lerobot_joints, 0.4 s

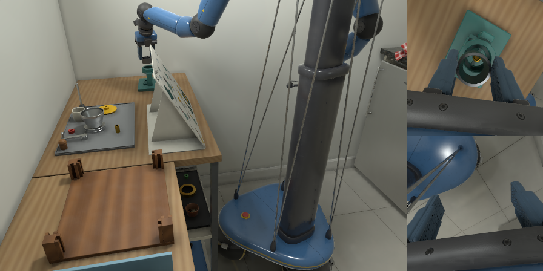R joints -1 -36 86 0 -45 131, 143 -215 739, 10 0 -99, 76 -64 8, 94. L joints 23 24 78 8 -85 154, 609 407 1006, 31 -2 -95, -5 -100 0, 47. Torso joints 845. Base. Camera -874 897 1420, 77 -41 -49, -48 -88 -2
{"right_j1.pos": -1.3, "right_j2.pos": -35.6, "right_j3.pos": 86.0, "right_j4.pos": -0.4, "right_j5.pos": -44.6, "right_j6.pos": 131.3, "right_grip.pos": 100, "left_j1.pos": 23.1, "left_j2.pos": 23.7, "left_j3.pos": 77.8, "left_j4.pos": 8.0, "left_j5.pos": -84.9, "left_j6.pos": 154.3, "left_grip.pos": 50, "t1.pos": 845.0, "forward.pos": 0.0, "left.pos": 0.0, "turn_left.pos": 0.0}

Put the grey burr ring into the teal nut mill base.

{"right_j1.pos": -1.0, "right_j2.pos": -35.6, "right_j3.pos": 85.9, "right_j4.pos": -0.3, "right_j5.pos": -44.6, "right_j6.pos": 131.1, "right_grip.pos": 100, "left_j1.pos": 22.2, "left_j2.pos": 24.6, "left_j3.pos": 76.4, "left_j4.pos": 7.7, "left_j5.pos": -84.3, "left_j6.pos": 155.1, "left_grip.pos": 39, "t1.pos": 845.0, "forward.pos": 0.0, "left.pos": 0.0, "turn_left.pos": 0.0}
